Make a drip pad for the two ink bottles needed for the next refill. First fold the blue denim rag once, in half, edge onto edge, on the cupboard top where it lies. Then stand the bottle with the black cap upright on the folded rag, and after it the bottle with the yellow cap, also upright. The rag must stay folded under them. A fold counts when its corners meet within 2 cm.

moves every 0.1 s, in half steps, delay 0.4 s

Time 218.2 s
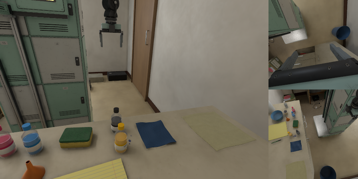C525 R467529466500600500596500528110e418413427

hold
R500502500
R500510500e500510500
R498520499e500520500
R497530501e498530499
R499536502e500538500
R500548500e502546501
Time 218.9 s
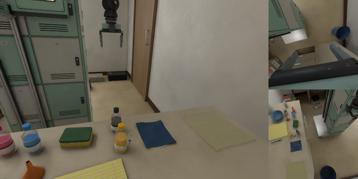C525 R467529466500600500596500528110e418413427

R500554500e504550501
R498548499e502546501
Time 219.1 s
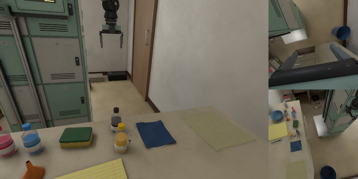C525 R467531466500600500596500528110e418415427

R499542502e500542500
R499536502e498538499
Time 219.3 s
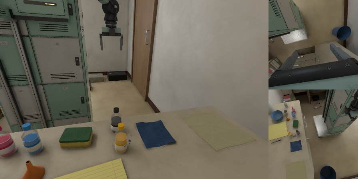C525 R467535466500600500596500528110e418419427

R500540500e500542500
R498540499e498540499
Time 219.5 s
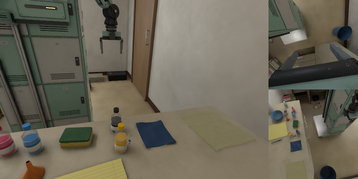C525 R468542466500600500596500528110e418426427

R498542499e500542500
R499540502e500542500
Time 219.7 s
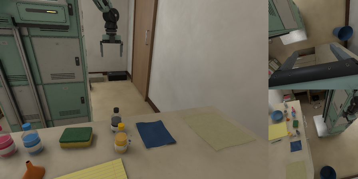C525 R468546466500600500596500528110e418430427

R499542502e500542500
R500540500e500540500
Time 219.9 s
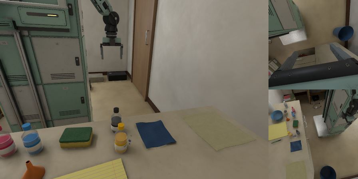C525 R468549466500600500596500528110e418432427

R498538499e500540500
R498538499e498540499
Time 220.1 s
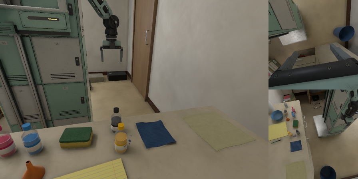C525 R467554466500600500596500528110e418439427

R500542500e498544499
R500544500e500546500
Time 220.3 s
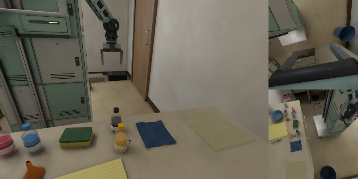C525 R467557466500600500596500528110e418441427

R499544502e500546500
R497546501e500546500
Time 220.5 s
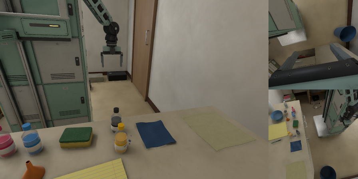C525 R467562466500600500596500528110e418445427

R500548500e500548500
R500546500e500546500
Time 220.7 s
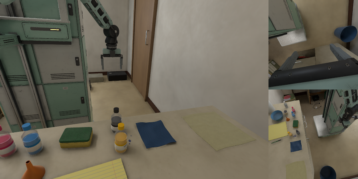C525 R468567466500600500596500528110e418452427

R500542500e500544500
R497542501e500542500
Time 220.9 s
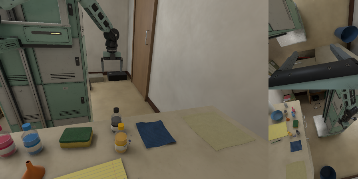C525 R467570466500600500596500528110e418454427

R497540501e500542500
R499538502e498540499
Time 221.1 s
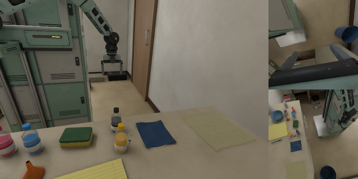C525 R468577466500600500596500528110e418461427

R500530500e497536497
R500520500e497526497
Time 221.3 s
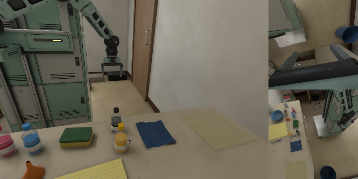C525 R468580466500600500596500528110e418463427

R498510499
hold
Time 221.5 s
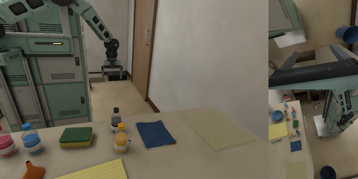C525 R467584466500600500596500528110e418468427

hold
hold
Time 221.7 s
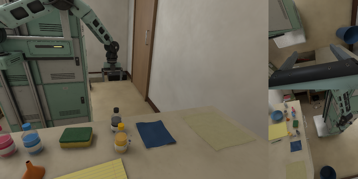C525 R467587466500600500596500528110e418471427

hold
R506498489501504498460
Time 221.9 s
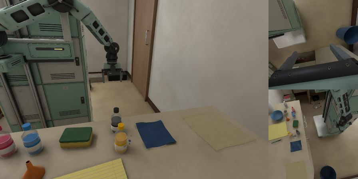C525 R467588466500600500596500528110e418473427

R512496475503510499460
R524492451505520497460
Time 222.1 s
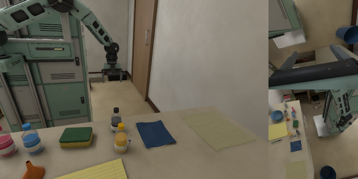C525 R467589466500600500596500528110e418473427

R533490431506528496500
R540488414508534494460
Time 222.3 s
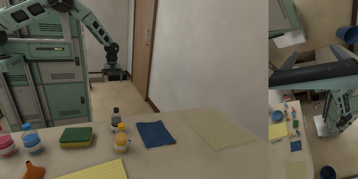C525 R468589466500600500596500527110e418473426

R543486411508536494460
R545486407508538494460
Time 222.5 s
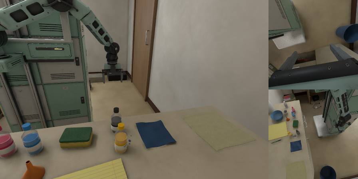C525 R469588463501600501597499523110e418472425

R546484408508538494460
R545486405508538494478
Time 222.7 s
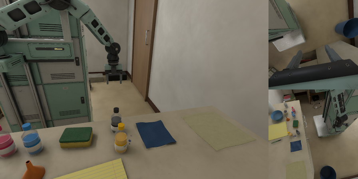C525 R473587455503600503599497513070e418471421

R547486406508538494500e501506439
R547486406508538494500e499508439
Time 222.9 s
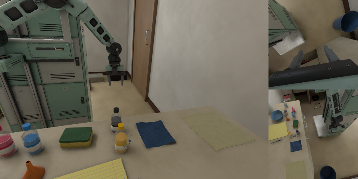C525 R477586446505600506600495500059e418470415

R545486407508538494500
R545484407508538494500
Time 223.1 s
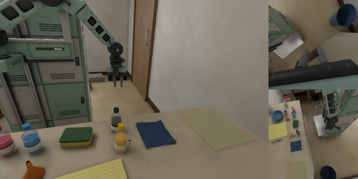C525 R483584434509599508598493483030e418470407

R545484405508538494500
R547484406508538494500
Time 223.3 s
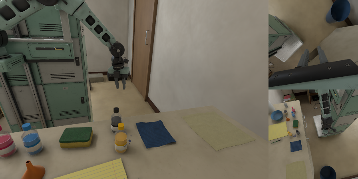C525 R488583425512599510595492470026e418471401

R548486404508538494500
R545486407508538494500
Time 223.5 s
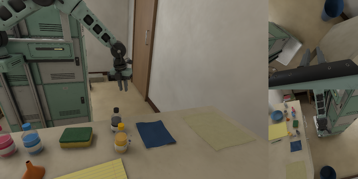C525 R492582417514598511591491460022e418471398

R545484407508538494500
R545484405508538494500
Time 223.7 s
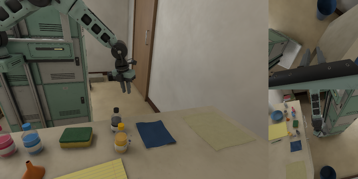C525 R497580408517598512585491448022e418472393

R545486405508536494500e503538463
R544488409506538494500e505542464
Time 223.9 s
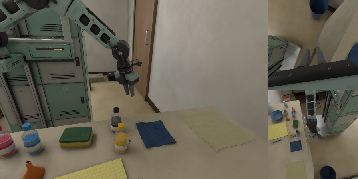C525 R503578396521597512575492434022e418476387

R541490417506538494500
R537496430506534494500
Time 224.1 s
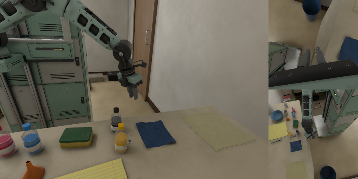C525 R506577389524596512568492427022e418477385

R533506437506532494500
R529528457506526496500
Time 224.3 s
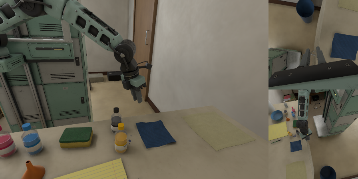C525 R511576379527596511558493419022e419481382

R526548471505520497500
R517552487503514497500
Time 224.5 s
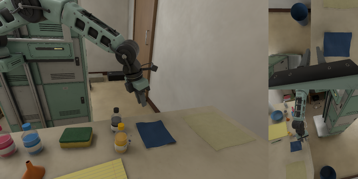C525 R516575369531595510544495410022e420488378

R509536497501510498500
R504516501
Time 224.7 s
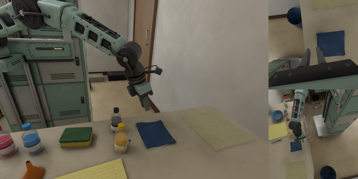C525 R519576365533594509536496407022e420491377

R501506503
hold
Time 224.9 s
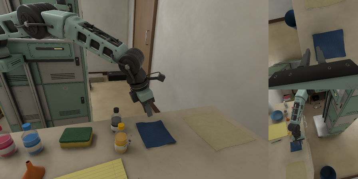C525 R521582362534594509531498405022e422498376

hold
hold
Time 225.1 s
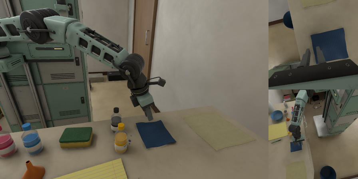C525 R522585362535594508528498404022e423502377

hold
R497496501
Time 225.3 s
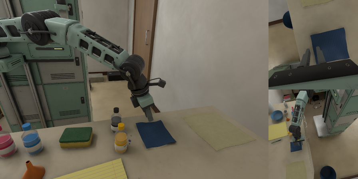C525 R522586362535594507527498404022e423504377

R497496503
hold
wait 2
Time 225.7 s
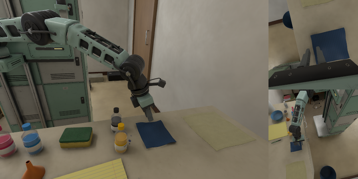C525 R522586362535594507528497404022e423503377

R502500501
R504504501501500498500
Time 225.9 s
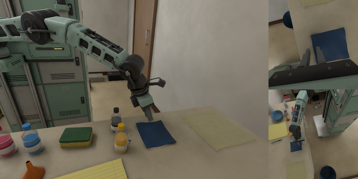C525 R522585363535594507528497404022e423503377

R504508501
R504508499
R504510499
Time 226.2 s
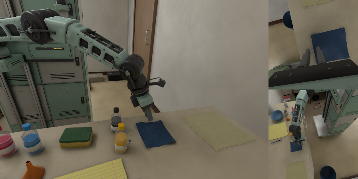C525 R522585363535594507528497404022e423503377

R504510501
R504510501
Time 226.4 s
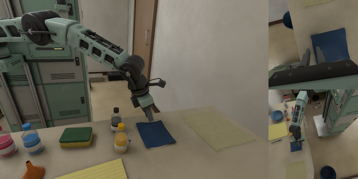C525 R522586363535593508528498404022e423504377

R502510501
R499512502
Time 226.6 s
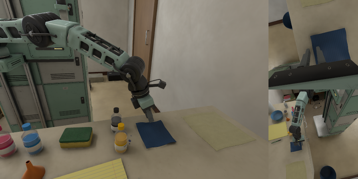C525 R523588362535593508527498404022e424506377

R499508502
R499508502
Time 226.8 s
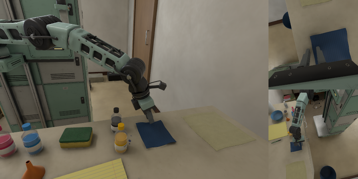C525 R524589362535593508527498404022e424508378

R499510502
R499512502
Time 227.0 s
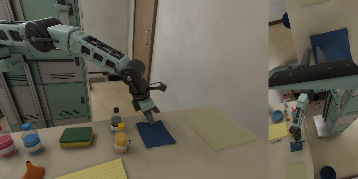C525 R524590362535593508527498404022e424510378

R497498501
hold
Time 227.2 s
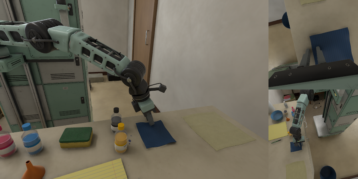C525 R524591362535593508527498404022e424510378

hold
hold
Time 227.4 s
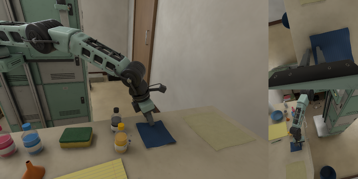C525 R524591362536593508527497404022e424511378

R499498502
hold
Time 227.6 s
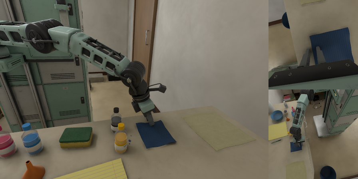C525 R524591362535593508527497404022e424511378

hold
R499502502
R499504502498500499478
hold
R497504501500500500500
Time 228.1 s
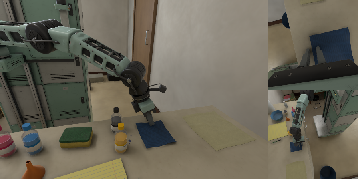C525 R524591362535593508527498404022e424511378

hold
hold
hold
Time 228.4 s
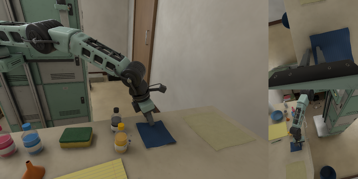C525 R524591362536593507527497404022e424511378

R496506505
R497494503497500501500
